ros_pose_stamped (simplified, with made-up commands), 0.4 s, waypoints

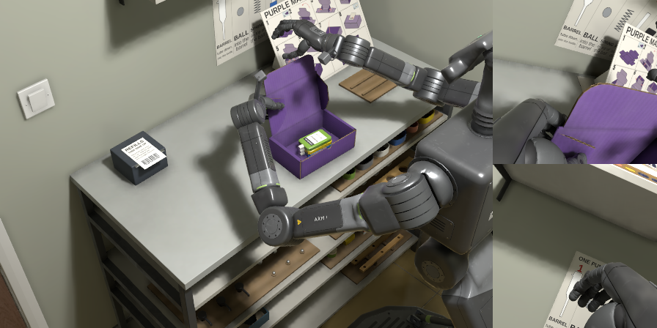R 639 -23 1194, 71 28 -64, 68 -5 73, 46, tips 15 16 124, 21 77 125, 4 77 125, -12 77 122, -27 80 109. L 574 49 1056, -18 -86 -48, -97 8 23, 3, tips 16 -40 122, 20 -58 124, 4 -59 124, -13 -59 122, -27 -59 109. Base. Camera -442 1069 2177, 55 -48 -68, -68 -73 -3
right_pose: {position: {x: 0.6387, y: -0.0231, z: 1.1938}, orientation: {x: 0.617, y: 0.664, z: 0.383, w: 0.181}}
right_gripper: {position: 0.0460}
right_thumb: {thumb_x: 0.0151, thumb_y: 0.0161, thumb_z: 0.1244}
right_index: {index_x: 0.0210, index_y: 0.0769, index_z: 0.1253}
right_middle: {middle_x: 0.0041, middle_y: 0.0772, middle_z: 0.1253}
right_ring: {ring_x: -0.0120, ring_y: 0.0775, ring_z: 0.1218}
right_little: {little_x: -0.0271, little_y: 0.0801, little_z: 0.1092}
left_pose: {position: {x: 0.5745, y: 0.0490, z: 1.0561}, orientation: {x: 0.625, y: -0.592, z: 0.267, w: 0.433}}
left_gripper: {position: 0.0033}
left_thumb: {thumb_x: 0.0158, thumb_y: -0.0401, thumb_z: 0.1223}
left_index: {index_x: 0.0202, index_y: -0.0581, index_z: 0.1244}
left_middle: {middle_x: 0.0045, middle_y: -0.0587, middle_z: 0.1241}
left_ring: {ring_x: -0.0126, ring_y: -0.0587, ring_z: 0.1221}
left_little: {little_x: -0.0271, little_y: -0.0592, little_z: 0.1091}
base: {forward: 0.0000, left: 0.0000, turn_left: 0.000}

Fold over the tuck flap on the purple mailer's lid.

right_pose: {position: {x: 0.6359, y: -0.0232, z: 1.1878}, orientation: {x: 0.617, y: 0.665, z: 0.383, w: 0.177}}
right_gripper: {position: 0.0462}
right_thumb: {thumb_x: 0.0151, thumb_y: 0.0158, thumb_z: 0.1244}
right_middle: {middle_x: 0.0041, middle_y: 0.0776, middle_z: 0.1254}
right_ring: {ring_x: -0.0121, ring_y: 0.0779, ring_z: 0.1218}
right_little: {little_x: -0.0272, little_y: 0.0807, little_z: 0.1092}
left_pose: {position: {x: 0.5721, y: 0.0472, z: 1.0460}, orientation: {x: 0.629, y: -0.591, z: 0.258, w: 0.434}}
left_gripper: {position: 0.0000}
left_thumb: {thumb_x: 0.0118, thumb_y: -0.0621, thumb_z: 0.1113}
left_index: {index_x: 0.0198, index_y: -0.0421, index_z: 0.1176}
left_middle: {middle_x: 0.0040, middle_y: -0.0536, middle_z: 0.1220}
left_ring: {ring_x: -0.0118, ring_y: -0.0557, ring_z: 0.1208}
left_little: {little_x: -0.0260, little_y: -0.0576, little_z: 0.1087}
base: {forward: 0.0007, left: 0.0000, turn_left: 0.000}
